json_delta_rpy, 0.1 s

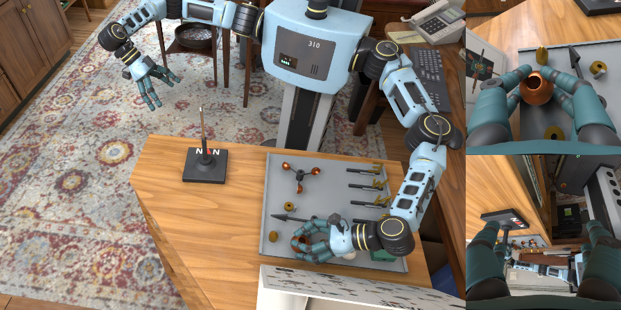R 427 -333 918, -13 63 -76, -98 -21 0, 112, tips 19 -66 131, 19 66 131, -19 66 131, -19 -66 131. L 617 248 820, 22 -82 -53, -97 -26 0, 9, tips 18 3 128, 19 -23 133, -19 -36 134, -19 19 132. Base. Camera 1041 295 1584, -57 -34 -75, -52 85 1

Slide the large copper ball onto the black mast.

{"left": {"grip": 0.00, "thumb": {"thumb_x": 2.5, "thumb_y": 20.8, "thumb_z": 13.6}}}
